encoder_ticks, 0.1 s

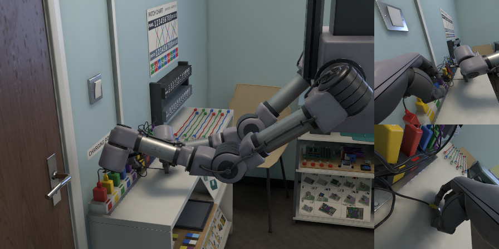R joints 39 -11 41 -47 -89 105, 598 -267 1, 1 -3 -100, -4 -100 3, 0, tips 15 34 108, 22 55 109, 5 44 65, -12 41 59, -27 39 53. L joints 48 -2 58 66 -85 -46, 646 25 178, -14 -60 -79, -47 74 -48, 23, tips 20 -28 124, 22 -66 125, 5 -66 125, -11 -32 67, -26 -32 61. Torso joints 457. Base. Camera 225 1330 785, 17 -93 -34, -98 -17 -3
2492,1922,2511,1516,1040,3241,0,15,34,108,22,55,109,5,44,65,-12,41,59,-27,39,53,2594,2021,2712,2800,1082,1523,23,20,-28,124,22,-66,125,5,-66,125,-11,-32,67,-26,-32,61,457,0,0,2048

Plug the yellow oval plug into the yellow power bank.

2485,1918,2557,1512,1011,3213,0,16,38,107,22,52,108,5,45,64,-12,42,58,-27,39,53,2527,2010,2801,2782,1128,1537,23,19,-29,124,22,-66,125,5,-65,125,-11,-33,67,-26,-33,60,457,0,0,2048
